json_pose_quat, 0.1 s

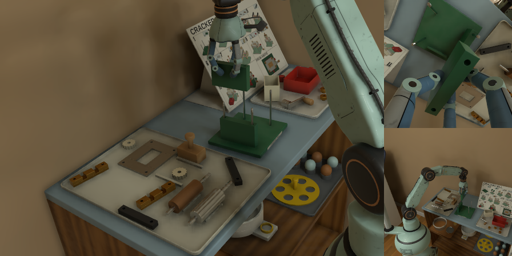R 325 -466 225, -1 0 -100, 33 94 -1, 25, tips 0 -15 150, 18 14 148, -18 15 148. Base. Camera 113 622 713, 25 -82 -52, -97 -24 -9
{"arm": {"position": [0.325, -0.466, 0.225], "rotation": [0.003, -0.167, -0.986, 0.002], "gripper": 0.025, "thumb": [0.000, -0.015, 0.150], "index": [0.018, 0.014, 0.148], "middle": [-0.018, 0.015, 0.148]}, "base": [0.000, 0.000, 0.000]}

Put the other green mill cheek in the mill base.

{"arm": {"position": [0.290, -0.507, 0.223], "rotation": [0.004, -0.167, -0.986, 0.007], "gripper": 0.010, "thumb": [0.000, 0.019, 0.129], "index": [0.006, -0.010, 0.137], "middle": [-0.005, -0.010, 0.137]}}
